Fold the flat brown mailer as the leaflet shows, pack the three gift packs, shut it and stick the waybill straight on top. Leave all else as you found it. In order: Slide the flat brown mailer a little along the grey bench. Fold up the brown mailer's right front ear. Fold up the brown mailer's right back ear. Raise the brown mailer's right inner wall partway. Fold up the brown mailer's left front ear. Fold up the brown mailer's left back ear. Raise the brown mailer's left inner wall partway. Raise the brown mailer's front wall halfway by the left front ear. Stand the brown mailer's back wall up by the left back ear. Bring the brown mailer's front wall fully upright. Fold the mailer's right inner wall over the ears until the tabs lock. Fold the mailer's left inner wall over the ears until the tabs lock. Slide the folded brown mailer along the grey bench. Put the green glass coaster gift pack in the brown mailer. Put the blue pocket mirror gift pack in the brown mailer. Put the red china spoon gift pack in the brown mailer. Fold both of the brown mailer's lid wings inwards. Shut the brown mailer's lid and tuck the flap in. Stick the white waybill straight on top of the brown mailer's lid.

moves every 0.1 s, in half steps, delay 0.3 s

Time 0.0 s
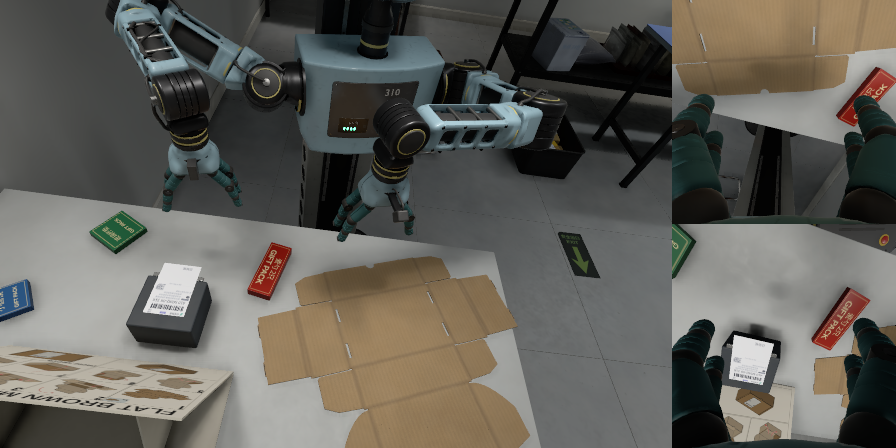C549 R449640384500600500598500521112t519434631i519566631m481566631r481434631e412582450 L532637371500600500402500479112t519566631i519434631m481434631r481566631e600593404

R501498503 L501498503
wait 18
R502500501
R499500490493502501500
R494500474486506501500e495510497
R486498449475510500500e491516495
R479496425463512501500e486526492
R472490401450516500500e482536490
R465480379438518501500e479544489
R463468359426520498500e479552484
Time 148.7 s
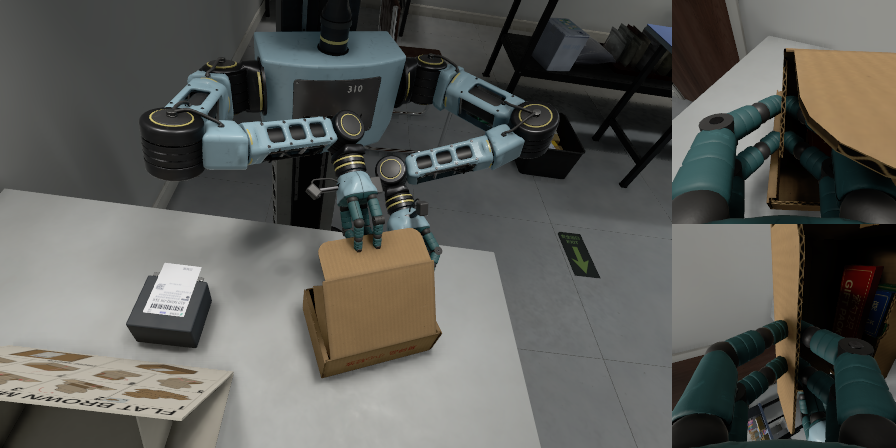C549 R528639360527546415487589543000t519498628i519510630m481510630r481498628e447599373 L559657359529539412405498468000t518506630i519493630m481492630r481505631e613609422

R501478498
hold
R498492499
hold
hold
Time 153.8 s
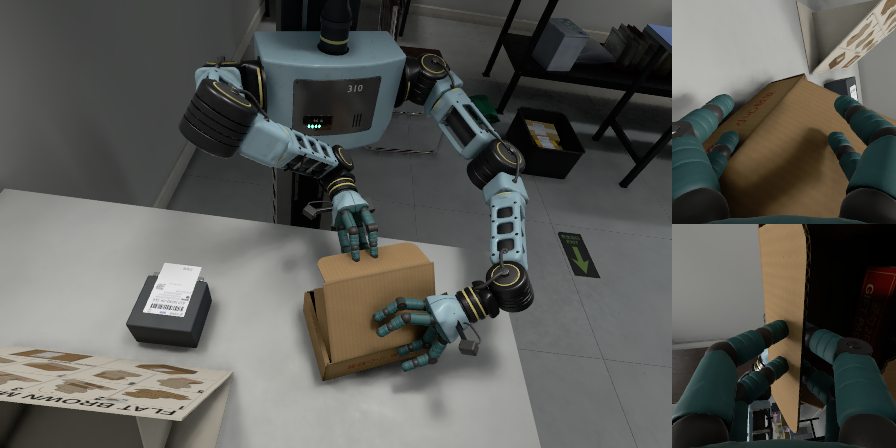C549 R528646359529516406496599515000t519497629i519510631m481510630r481497628e464589377 L543662325419553475442424527083t518550631i519450631m481449631r481550631e600629414

Lm500504500
R499508493t500515492i500467476m500468477r500524485
R500512496508500502500t500507497i500483491m500484492r500512494 L498504504502498501500
R498518499512500504500t500499500i500501500m500501500r500499500e497494501 L499506502500500500500
R497526501518500505500t500498500i500503500m500503500r500498500e495492502 L499506502496502498500m500504501
R497532501521500507500t500496500i500504499m500504499r500496500 L500506504496502498500
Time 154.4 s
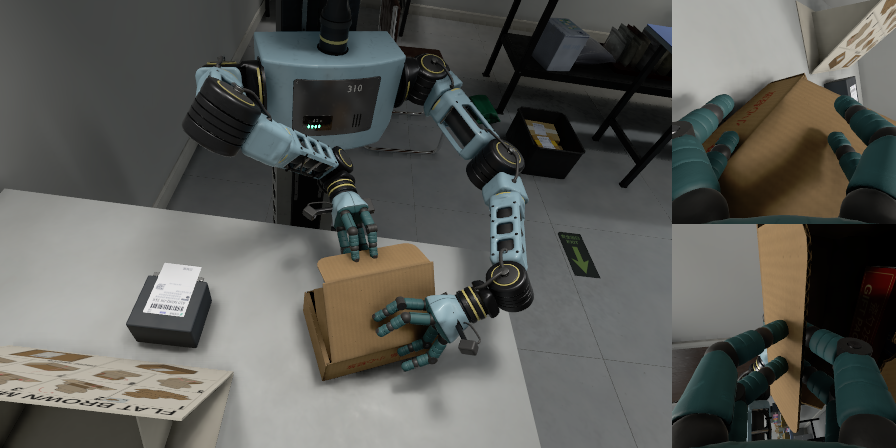C549 R528646360529516406496599515000t519497629i519510631m481510630r481497628e465589377 L543662325419553475442424527083t518550631i519450631m481449631r481550631e600629414

R497534501525500509500t500485501i500511499m500512499r500485501 L499504506496502500500
R497530501525500509500t500483501i500512499m500513499r500483501 L499502506496502500500
R497530501526500507500t500483501m500512500r500483501 L497502505494504499500m500501500
R497528501526500507500t500487501i500503500m500502501r500487501 L496502507494504499500
R497530501526500507500t500490501m500501501r500490501 L496502507492506498500m500499500
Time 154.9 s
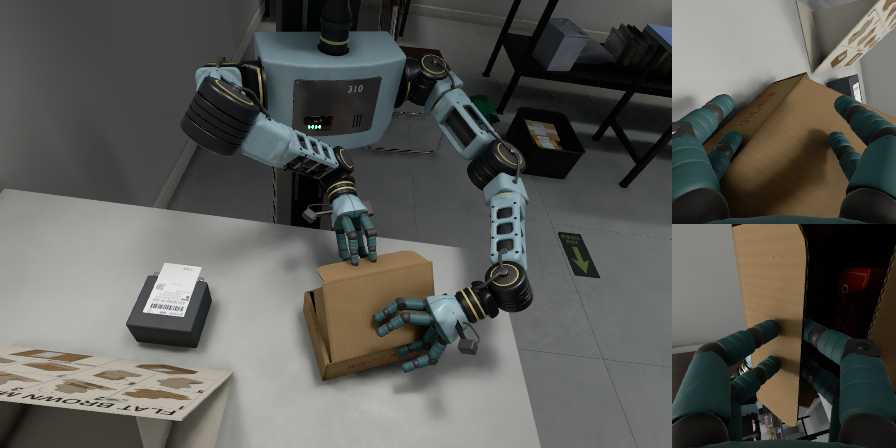C549 R528652360528529408491596527022t518483630i519521631m481522630r481483630e463589377 L544663325419553474441425531083t518550631i519450631m481452631r481550631e601630415

R498532499526500507500t500506499i500490498m500491498r500508499 L497504510492506498500
R498532499526500507500t500511499i500489498m500491498r500514498 L497506510490508497500
R498532499523500508500t500512498i500490497m500490497r500516497 L498506512488510496500m500499500
R499532502521500507500t500509498i500493497m500492498r500513497 L498506512487510495500
R499532502519500506500t500498502i500507502m500504502r500496502e491508495 L498508512485510494500
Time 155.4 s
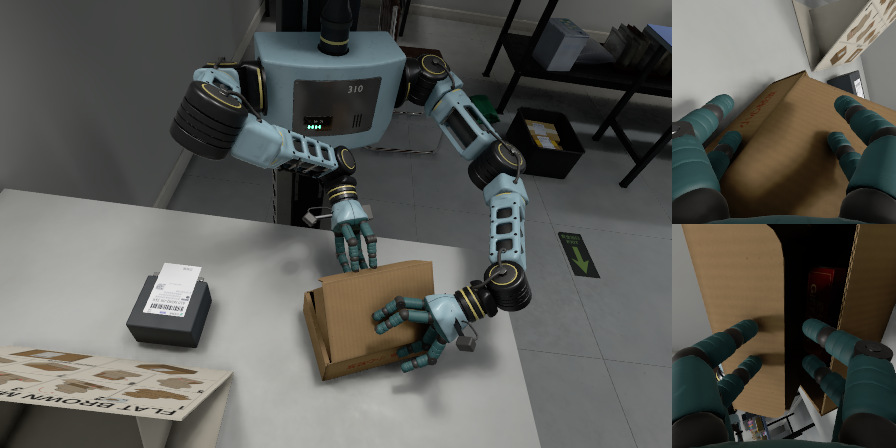C549 R528658360527545414487590543028t518476630i519519630m481521630r481476630e459590376 L543663326419553474441428537083t518550631i519450631m481451631r481550631e601631415

R497532505518500505500i500508503e493506496 L498508512485510494500
R497530510516498504500t500493503 L498510512485512494500
R495530513514500503500t500494502 L498512512485512494500r500499500
R495526513514500503500 L500512513485510494500
R494526515513500505500t500495501r500498500 L501514512487510495500
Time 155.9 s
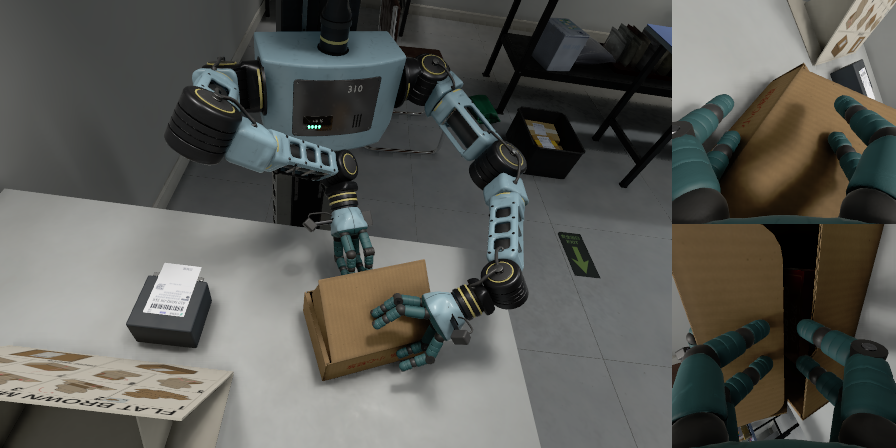C549 R527665361524556421483583554025t518480631i519521631m481521631r481480631e458592375 L543664327419553474442434547083t518550631i519450631m481450631r481550631e603632417

R496528516513500505500 L501514512487510495500
R497522514t501495501r500499500 L501516512485512494500r500497501
R496512512 L501516512481514494500e503502504
R496502512 L503514511473518490500r500496501e503504504
R495496513 L506512510465524488500m500499500r500495501e501506503
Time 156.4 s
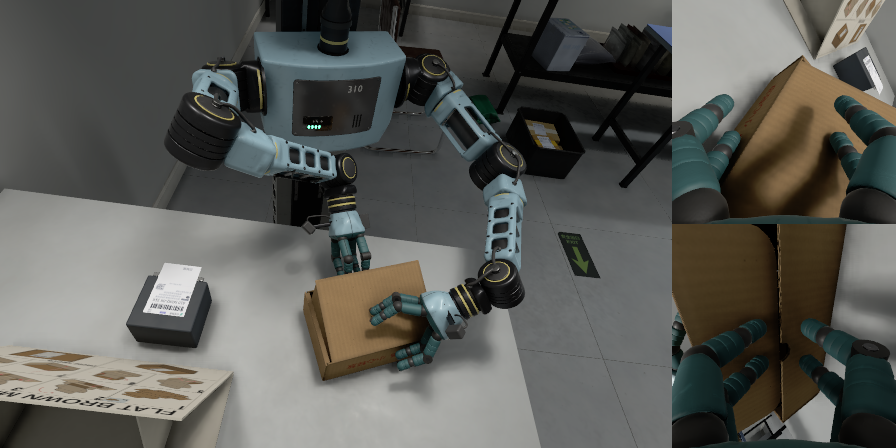C549 R526670364523563426481578560028t518478631i519522631m481522631r481478631e458594374 L542666328419553474443439555083t518550631i519450631m481450631r481552631e603633418

R495492518 L507512508462526486500r500494501
R494488519t500495501 L509510509460528485500r500493501
R494490519t499497500 L510508507462526486500
R495490518t499501499 L508506507464524487500r500493501
R495494513t499504499 L506506506473518492500
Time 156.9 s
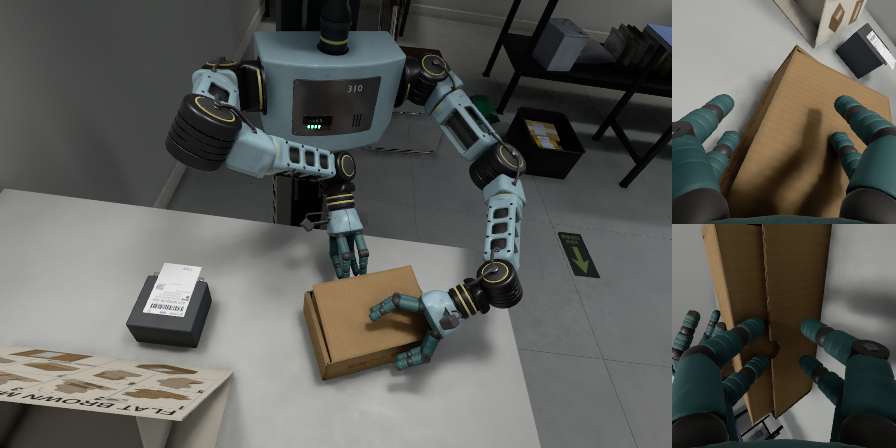C549 R525670367523564427481577561032t519474632i519522631m481522631r481478631e458594374 L543668330419553474449457574083t518550631i519450631m481450631r481552631e604634419

R498496508t500504499 Lr500494500
Lr500494500
hold
hold
R500464504510500503500t500498500i500503500m500503500r500497500 L511468506t500498500i500503500m500502500r500493500
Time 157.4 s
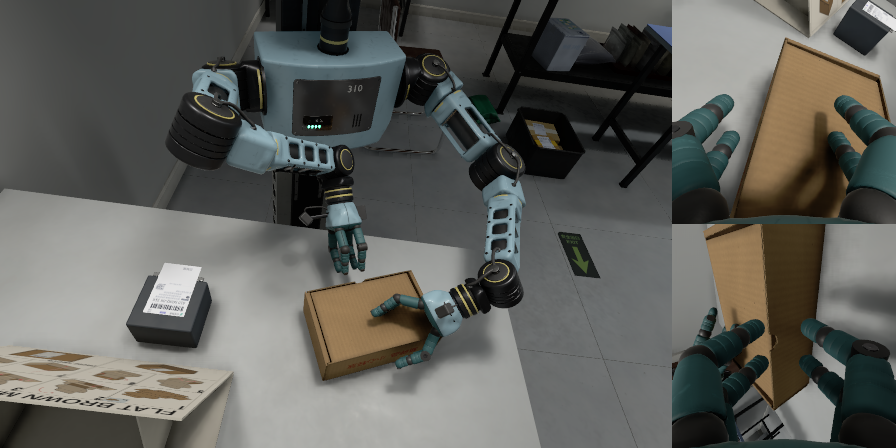C549 R524669369523564427481577561029t518477631i519522631m481522631r481478631e458594374 L544669330419552474455472585083t518550631i519450631m481450631r481550631e605635419

R495430504518500505500t500486500i500514500m500514500r500486500e449454514 L519432510500498496500t500488500i500512500m500511500r500487500
R482402495526502507500i500514500e416442521 L539402528508486486500i500512500r500488500
R462398482530504507500e393450526 L556398553520470472500t500488500i500512500m500511500r500488500
R430418462536510508500t500496500e367474528 L577424580532450458500t500488500i500512500m500511500r500488500
R399444447542516507500e353500532 L589458600542434448500t500488500i500512500m500511500r500488500
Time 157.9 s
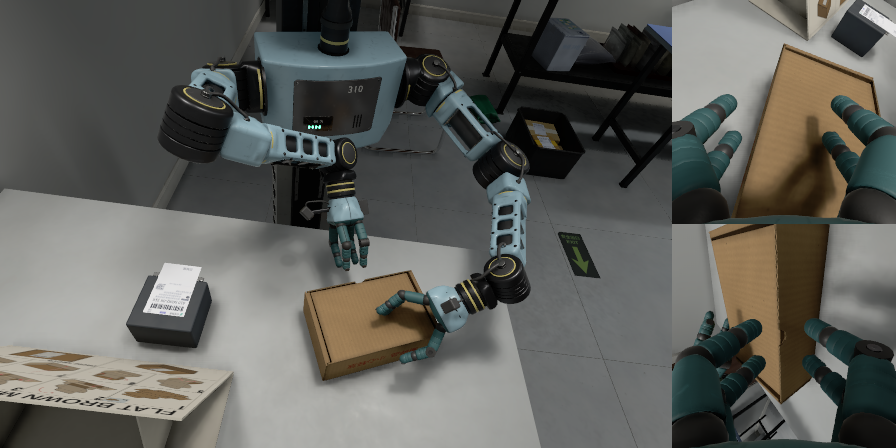C549 R524661369521570432479571567047t519468631i519531631m481531631r481469631e452588376 L547661332420554473453473584067t518541631i519458631m481457631r481540631e609631421

R376474444546520507500e351524535 L595488615547428443500t500493500i500511500m500512500r500495500
R361496450548522508500e359538542 L594504624547428443500t500495500i500505500m500505500r500495500
R353510466545520509500e371548549 L594510628545432447500t500497500i500504500m500506500r500497500
R347516481538518509500e376550560 L592508632541438449500t500496499i500505499m500505499r500494499
R345514493530514507500 L595502631538446455500t500490497i500515496m500515496r500485496
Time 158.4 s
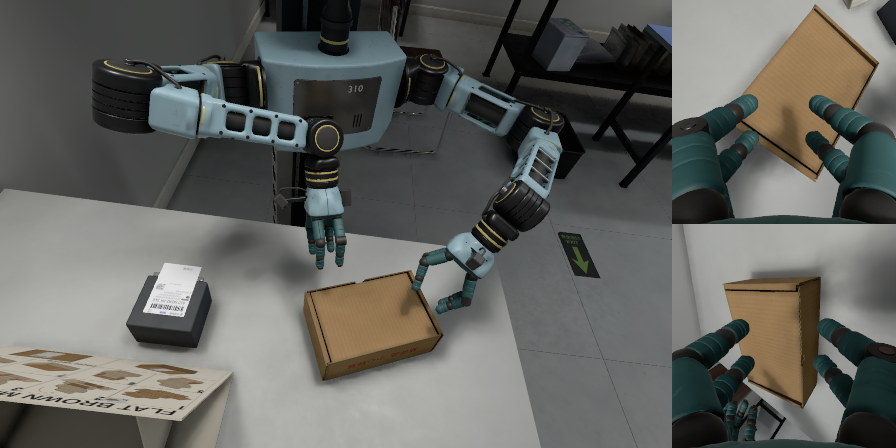C549 R507651361512586450483551584056t519464631i519536631m481536631r481464631e429586381 L562653348452581466420475555040t518528631i519472631m481470632r481528631e622616433

R344510498524512506500 L599498628533454461500t500499500i500501500m500502500r500499500
R344504498 L605492621524466472500t500502501
R348498495511506506500 L602492610517478482500
R352494493 L576494578510488490500i500496501r500504501
R363490489 L544498544
